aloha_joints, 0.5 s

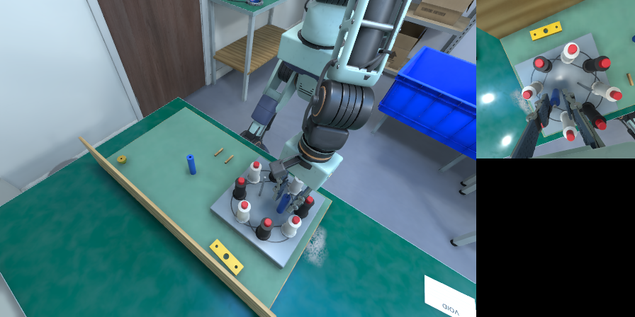R joints -24 42 1 108 -8 25 39, 484 196 107, 10 -1 -100, -12 -99 0, 32. Torso joints 308. Base. Camera 760 233 589, -49 -34 -80, -63 77 6
[-0.427, 0.735, 0.012, 1.886, -0.140, 0.442, 0.676, 0.24, 0.308, 0.000, 0.000, 0.000]

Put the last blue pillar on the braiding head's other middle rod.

[-0.358, 0.540, 0.066, 1.893, -0.141, 0.630, 0.641, 0.24, 0.308, 0.000, 0.000, 0.000]
